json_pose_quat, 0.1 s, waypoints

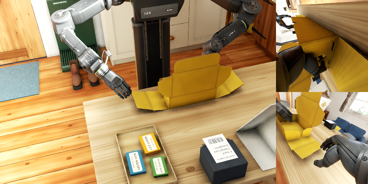R 545 -261 83, -8 37 -92, 86 50 13, 44, tips 13 11 105, 17 68 105, 4 68 105, -11 68 102, -23 70 91. L 569 109 22, 75 20 -63, -11 98 18, 0, tips 13 -31 91, 16 -43 92, 5 -39 51, -9 -35 46, -18 -35 43. Base. Camera 1597 -351 896, -78 11 -62, 19 98 -7
{"right": {"position": [0.545, -0.261, 0.083], "rotation": [0.130, -0.479, -0.856, -0.146], "gripper": 0.044, "thumb": [0.013, 0.011, 0.105], "index": [0.017, 0.068, 0.105], "middle": [0.004, 0.068, 0.105], "ring": [-0.011, 0.068, 0.102], "little": [-0.023, 0.070, 0.091]}, "left": {"position": [0.569, 0.109, 0.022], "rotation": [0.419, -0.010, 0.902, 0.106], "gripper": 0.000, "thumb": [0.013, -0.031, 0.091], "index": [0.016, -0.043, 0.092], "middle": [0.005, -0.039, 0.051], "ring": [-0.009, -0.035, 0.046], "little": [-0.018, -0.035, 0.043]}, "base": [0.000, 0.000, 0.000]}

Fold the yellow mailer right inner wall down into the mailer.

{"right": {"position": [0.547, -0.268, 0.080], "rotation": [0.129, -0.479, -0.856, -0.144]}, "left": {"position": [0.569, 0.110, 0.015], "rotation": [0.418, -0.012, 0.902, 0.103], "thumb": [0.017, -0.047, 0.080], "index": [0.020, -0.027, 0.079], "middle": [0.005, -0.037, 0.053], "ring": [-0.008, -0.034, 0.048], "little": [-0.018, -0.034, 0.044]}}
